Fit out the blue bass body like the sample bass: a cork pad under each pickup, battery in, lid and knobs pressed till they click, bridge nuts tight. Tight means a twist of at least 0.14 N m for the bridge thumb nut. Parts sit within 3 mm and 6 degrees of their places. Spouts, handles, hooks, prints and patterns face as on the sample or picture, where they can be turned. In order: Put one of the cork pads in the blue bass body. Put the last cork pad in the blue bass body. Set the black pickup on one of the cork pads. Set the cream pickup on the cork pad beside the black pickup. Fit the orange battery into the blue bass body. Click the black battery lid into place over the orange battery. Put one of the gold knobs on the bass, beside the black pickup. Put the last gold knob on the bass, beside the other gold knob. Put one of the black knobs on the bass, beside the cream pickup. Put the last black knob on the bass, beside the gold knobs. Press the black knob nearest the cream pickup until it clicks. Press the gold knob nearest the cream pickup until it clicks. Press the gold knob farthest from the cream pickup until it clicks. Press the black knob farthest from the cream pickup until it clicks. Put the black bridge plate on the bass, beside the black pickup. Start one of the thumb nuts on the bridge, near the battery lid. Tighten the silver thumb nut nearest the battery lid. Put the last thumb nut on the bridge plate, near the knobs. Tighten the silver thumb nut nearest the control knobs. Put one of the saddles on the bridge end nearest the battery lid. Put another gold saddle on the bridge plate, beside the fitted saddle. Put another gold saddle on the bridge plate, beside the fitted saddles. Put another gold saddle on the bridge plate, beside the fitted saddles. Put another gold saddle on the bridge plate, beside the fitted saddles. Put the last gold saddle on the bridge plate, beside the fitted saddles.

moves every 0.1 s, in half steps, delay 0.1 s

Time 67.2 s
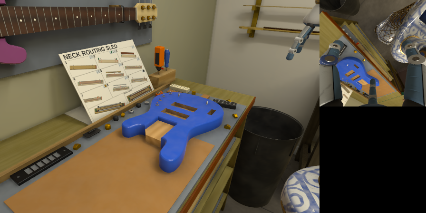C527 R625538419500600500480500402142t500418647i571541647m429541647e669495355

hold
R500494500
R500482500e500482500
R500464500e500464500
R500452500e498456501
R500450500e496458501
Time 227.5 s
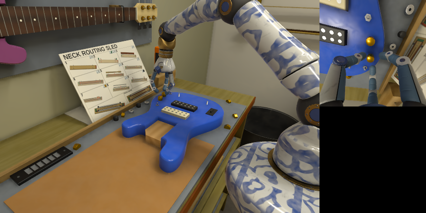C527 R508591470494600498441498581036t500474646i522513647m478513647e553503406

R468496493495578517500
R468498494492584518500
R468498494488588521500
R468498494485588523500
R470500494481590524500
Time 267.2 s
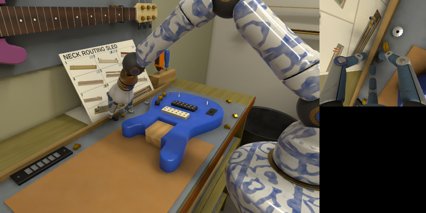C527 R459601438464586536560551439034t500475647i522512647m478512647e543498392

R500508500
R500508500
R500508500
R500508500
R500508500
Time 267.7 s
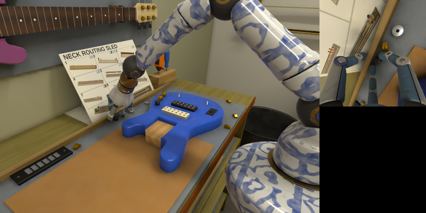C527 R459603438464586536560551439034t500475647i522512647m478512647e542500392

R500506500
R500506500
hold
hold
hold
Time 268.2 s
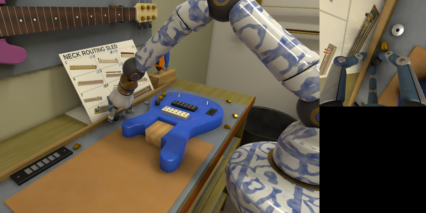C527 R459605438464586536560551439034t500475647i522512647m478512647e541500392

Rt500505500i496497500m504497500
hold
R500500500502500499500t500505500i495497500m504497500
Rt500505500i495498500m505498500
Rt500502499i498499499m502499499
Rt500504498i494497497m506497497
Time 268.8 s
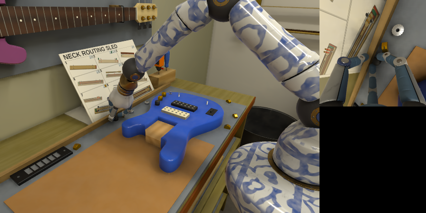C527 R459605438464586537561552439022t500481647i517509647m483509647e540500391

Rt500506497i491495495m510495495
Rt500507497i489495495m511495495
Rm510495495
Ri490497496
Ri490498496
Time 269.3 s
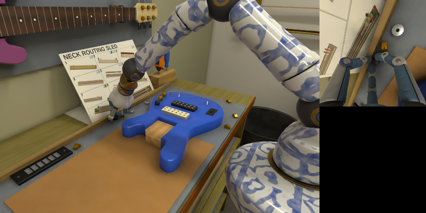C527 R459605438464586537560552439013t500489643i515505645m485506645e540500391

hold
hold
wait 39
R501500497
R502500495
R505498492m510498496
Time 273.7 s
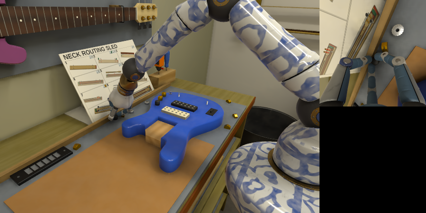C527 R459605437464586537561552439013t500489643i515504645m484505645e540500391

R506498487
R508500482
R508500482
R507500485
R504500488
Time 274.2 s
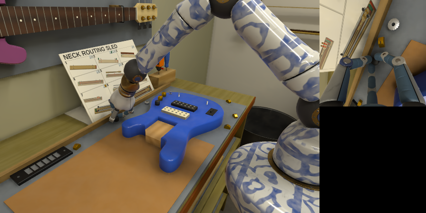C527 R461605434464586537560552439013t500489643i515504645m485505645e540498388

hold
R501500497
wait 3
Rt500499501i492499497m508499497
R500498500t500493502i498503499m503502499
Rt500488503i505506501m496506501
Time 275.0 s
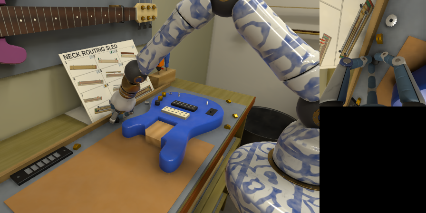C527 R462605432464586537560552439013t500489643i515504645m484505645e540497387

Rt500487503i507508502m494507502
Ri506507501m493506501
Rm495503501
Ri501502500m498501500
hold
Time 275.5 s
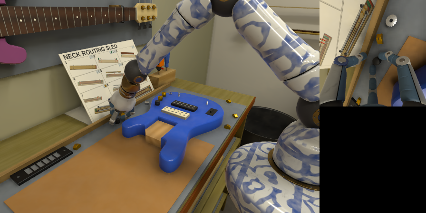C527 R461605432464586537560552439034t500475647i522513646m478513647e540497387

hold
R500498500
R500494500
R500490500
R500490500498502501500
R501492502494504500500
R501494502488512496500
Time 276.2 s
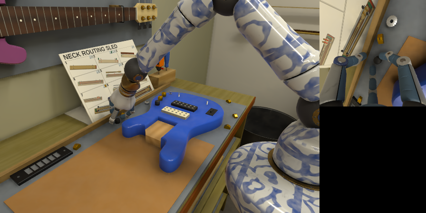C527 R461603432464586537560551439035t500475647i522513646m478513647e541497387

R499492503478522493500
R497490503471532489500
R498488505463542486500
R497488503460548483500
R498488501460550478500
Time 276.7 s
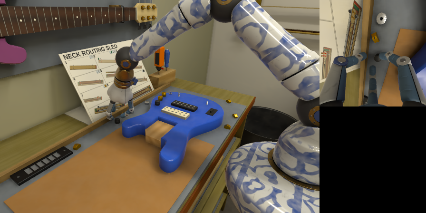C527 R462601433478595524545531416035t500475647i522513646m478513647e543502396

R500490500467544478500
R502494499476536481500
R503496497487524488500
R503498497494510494500
R504502501
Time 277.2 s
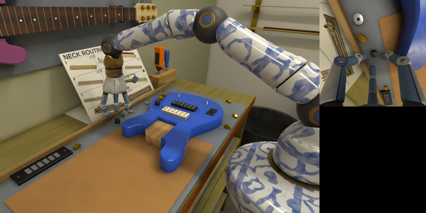C527 R462599431499600501513501401035t500475647i522513646m478513647e535516400

R503510501
R500512500
R500510500
hold
hold
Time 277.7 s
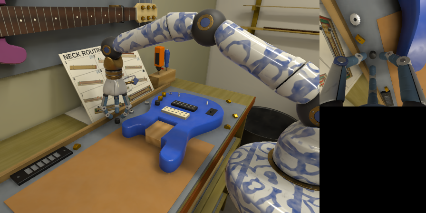C527 R463600431500600500513500401035t500475647i522513646m478513647e535517400

R500500500
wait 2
R500506500500494500500
R500512500500488500500
R500520500500486500500
R500524500500488500500
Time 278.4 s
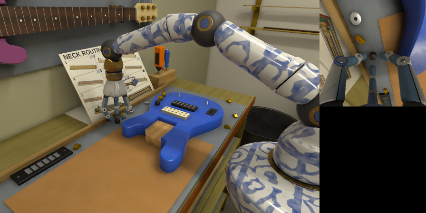C527 R463602431500600500517500401035t500475647i522513646m478513647e534518401

R500518500
R500510500
hold
hold
hold
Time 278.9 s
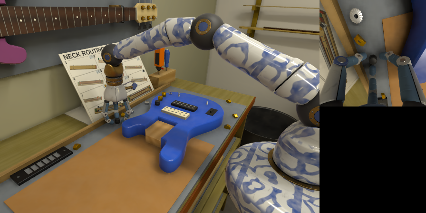C527 R462606431500600500522500402035t500475647i522513646m478513647e534520401

Rt500506500i496497500m505497500
Rt500510500i491494500m510495500
Rt500503499i496498499m504498499
Rt500501500i499499500m501500500
Rt500503500i497498500m503498500
Rt500503499i497498499m503498499
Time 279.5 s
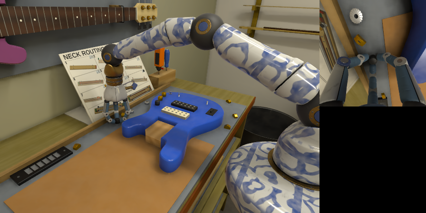C527 R463606431500600500522500402023t500480646i517510646m483510646e534520401

Rt500506498i492496497m508495497
Rt500500501i500500501m500499500
Rt500503499i497498499m503498499
Rt500506498i493496497m507496497
Rt500509496i489494494m511494495
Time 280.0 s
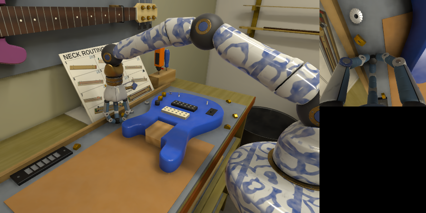C527 R463606431500600500522500402018t500484647i515508647m485508646e534520401

hold
R500498500m510495495
R500492500
R500484500
R500476500
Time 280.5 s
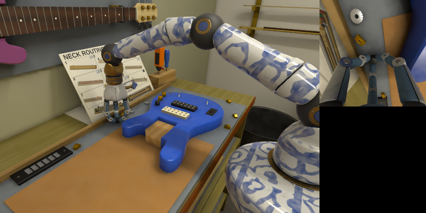C527 R462605431500600500522500402015t500485646i514508646m486508646e534520401

R506464504500504500500
R512448510500510500500
R528438526500516500500
R550438546500520500500
R570450564499522498500
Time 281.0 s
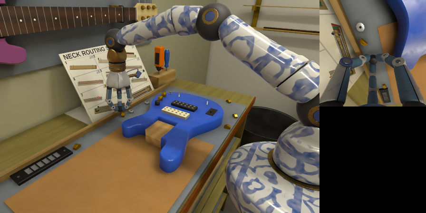C527 R467593435500600500513500401015t500485646i514508646m486508646e538514401

R582466575499524498500
R588482579500526500500
R591492580500528500500
R591498580500528500500
R591500580499526498500
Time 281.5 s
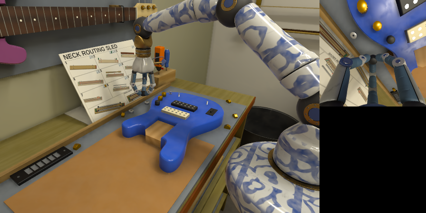C527 R490586456500600500489500401015t500485646i514508646m486508646e552505407

R588498579499524498500
R585498576500522500500
R575500567502518499500i491493495m510496495
R563500556502512499500
R545500541500508500500
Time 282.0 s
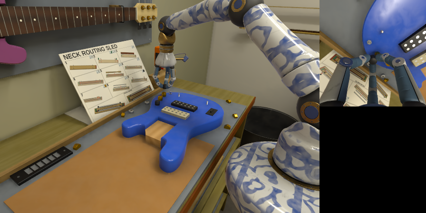C527 R513586475500600500469500405015t500485646i514508646m487508646e563506414

R529500528
R518504515
R506510504
R501512502
R500510500i490495495m509495495
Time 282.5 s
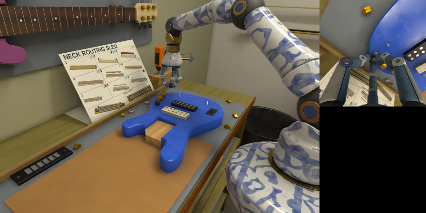C527 R519587481500600500467500406015t500485646i515507646m487508646e566508417

hold
hold
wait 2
R499502498
R499502496501500497500
R500502494
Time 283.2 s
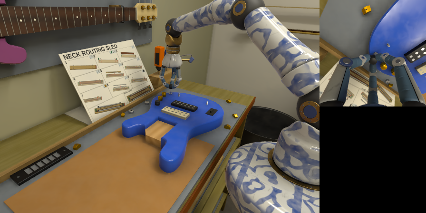C527 R519589481500600500467500406015t500485646i514508646m487508646e566508417

R499502492499500498500
R499504492499500496500
R497504492
R498504494501500497500
R501506497
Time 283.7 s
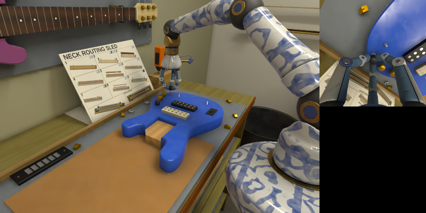C527 R518590479503600500467501406015t500485646i514508646m487508646e565508417

R502508499i489495495m508494496
R500508500
R500506500
R500506500
R500506500
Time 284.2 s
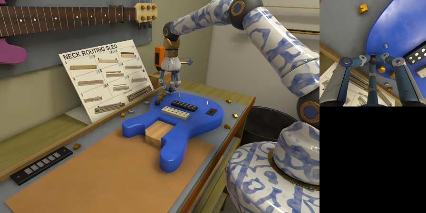C527 R518592478503600500467502406015t500485646i514508646m486507646e564508417

R500506500i491494495m510496495
R500506500
R500506500
R500506500
R502506499
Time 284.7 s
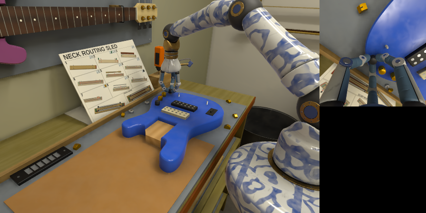C527 R518594478503600501467502406015t500485646i514508646m486507646e564509417

R502506499
R500506500
R500508500
R500500500
hold
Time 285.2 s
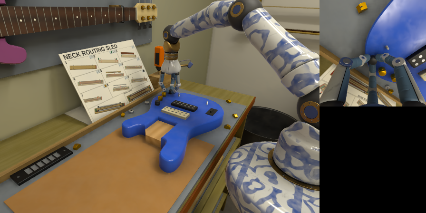C527 R518595478503600501467502406015t500485646i514508646m487507646e564509417

hold
hold
hold
hold
Rt500507497i492495496m508497497
Rt500503499i497498499m503499499
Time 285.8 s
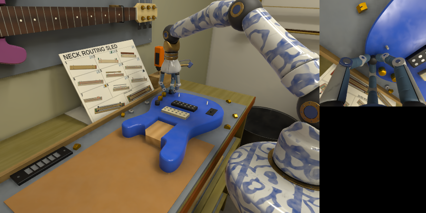C527 R518595478503600501467502406015t500485646i514508646m487507646e564509417

R500500500t500499500i501500500m499500500
Ri501501500m499500500
Rt500498500i501501500m499501500
Rt500498500i502501500m498501500
Rt500495500i504502500m496502500
Rt500494500i505503500m495503500
hold
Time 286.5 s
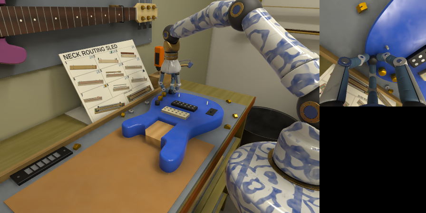C527 R518595478503600500467502406022t500481646i517510646m484509646e564509417

hold
hold
hold
R500498500
R500494500
R500490500
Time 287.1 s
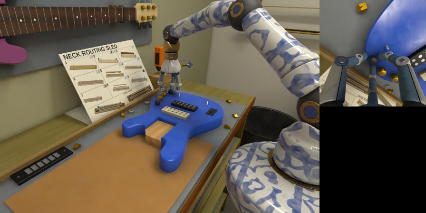C527 R518594479503600501467502406031t500476646i521512646m480511646e564509417

R500484500
R500478500
R500476500
R500476500
R502482499
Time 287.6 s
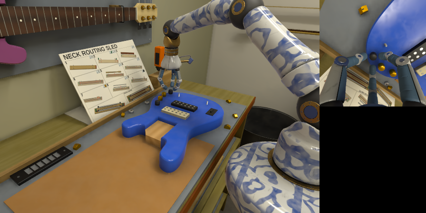C527 R518589479503600501467502406031t500476646i521512646m480511646e564507416

hold
R500500500
hold
R499500498t500501500i499499500m501500500
R497496492t500505500i496498500m504498500
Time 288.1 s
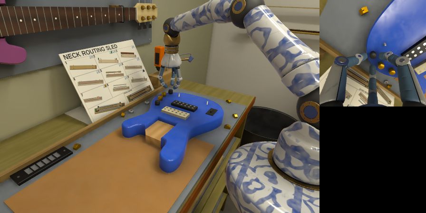C527 R518588478503600500467502406031t500476646i521512646m480511646e565507416

R491494482
R481496466499500503500t500504500i496498500
R474498452t500504500i496498500m504498500
R468498435t500504500i496498500
R461498421499500503500t500504500i496497500m504498500
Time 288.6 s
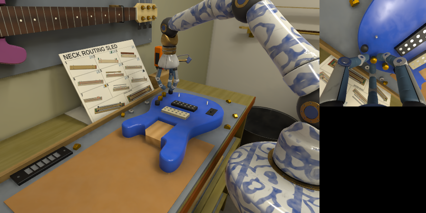C527 R514587470502600500467501406020t500483646i516509647m484509646e564503413

R459498417t500504500i496497500m504498500
R461498421499500503500t500504500i496497500m504498500
R468504435t500504500i496498500m504498500
R476508451t500504500i495498500m504498500
R486510473t500504500i495498500m504498500
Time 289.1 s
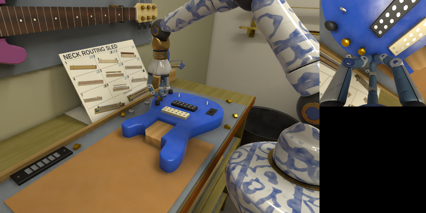C527 R504588450500600500467500406008t500489646i511506647m489506646e562494404

R494512489t500504500i495497500m504498500
R499512498t500505500i495497500m504497500
R500512500m504497500
R500512500t500503498i495497497m504498498
R500518500t500504497i494496496m505497496
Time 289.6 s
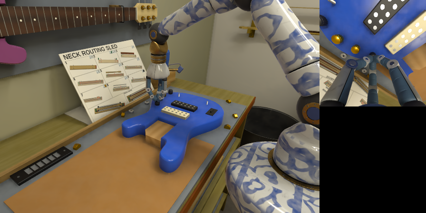C527 R502590447500600500467500406000t500493648i506504648m493504648e561494403

R501522502
R501524502500500500500t500504498m505498497
Rt500506497i491496496m508496496
hold
hold
R499510503
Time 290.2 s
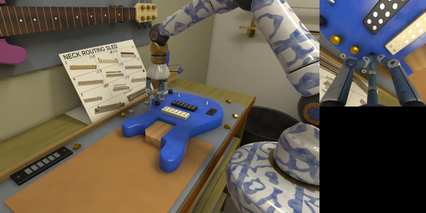C527 R502591447500600500467500406000t500492646i507503646m492503646e561494403

R500498506
R506484523
R511476543m507496496
R515486552t500506497i491495495m508496496
R512502551t500507497i490494494m509495495
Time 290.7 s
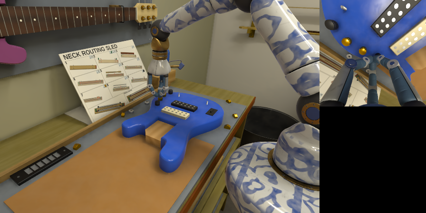C527 R504588452500600500467500406000t500493646i506504647m493504646e561495404

R508510533t500508496i489493493m510494494
R505514513t500509495i488493492m511494493
R501512504
R500512500t500503499i495497497m504498498
R500514500
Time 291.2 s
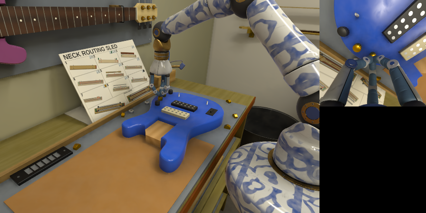C527 R506590459500600500467500406000t500493646i505503646m493503646e561499408

R500518500t500502499i496498498
R500522500t500503498m504498498
R500524500t500504497i494497497m506497497
R500524500t500506497i493496497m507497496
hold
hold
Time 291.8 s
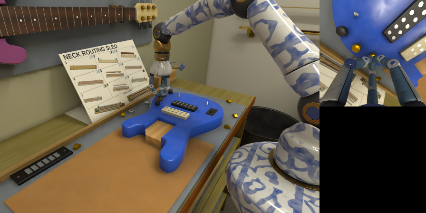C527 R506591459500600500467500406000t500492646i505502645m493503646e561500408

R501510502
R502496506
R507484521
R515476537t500506497i492495495m508496496
R520486544t500507496i491494494m509495495
R513498531t500508496i489494493m510495494
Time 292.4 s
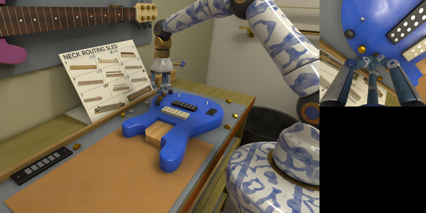C527 R507589462500600500467500406000t500493646i505504647m493503646e562500410

Rt500509496i489493493m511494494
hold
R500500500t500507496i490494494m510495495
R505526507t500502498i496498498m504498498
R508562516
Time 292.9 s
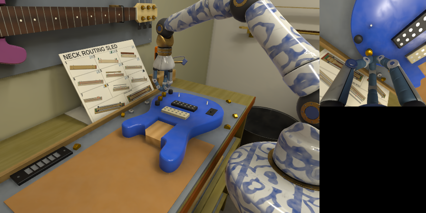C527 R509588467500600500467500406000t500493646i505504646m493503646e562502411

R508558516m503498498
R505546507t500501501i493493495m507494496
Rt500501502i490490494m509492495
Rt500502502i489489494m511491494
Rt500502501i488488493m512490493
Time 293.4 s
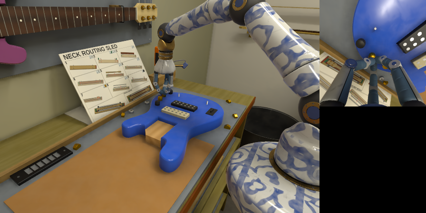C527 R510592470499600501467501406000t500499641i506509647m492508647e562505413

R501536502i487487492
R501526502
R501508502
R503484503
R517474517
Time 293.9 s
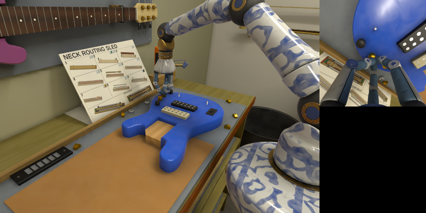C527 R510592470500600500467500406000t500499643i506508648m492507647e562505413

R534472536i488489492
R538488541t500505498i488491492
R530502532
R514504516
R503502503
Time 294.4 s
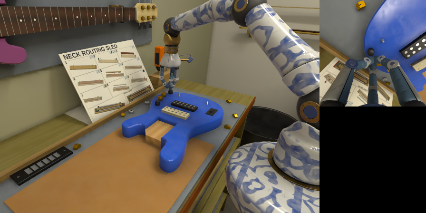C527 R517588477500600499467500406000t500496645i506506648m493505647e566506416

hold
R501516502t500503498i490492493m510494494
R504550505t500499500i495495496m505497497
R504562505i496495497m504497497
R503550503i496496498
